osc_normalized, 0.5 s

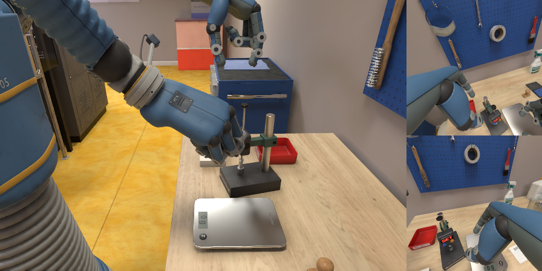R 752 -183 205, 28 45 -85, 85 -52 0, 34, tips 27 33 199, 27 116 200, 11 70 120, -19 65 106. L 810 3 377, 2 -31 -95, -100 -6 0, 39, tips 26 -30 198, 27 -119 200, 11 -70 119, -18 -65 106. Camera 713 -758 528, 0 89 -46, 100 -1 -1

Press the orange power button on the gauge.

done
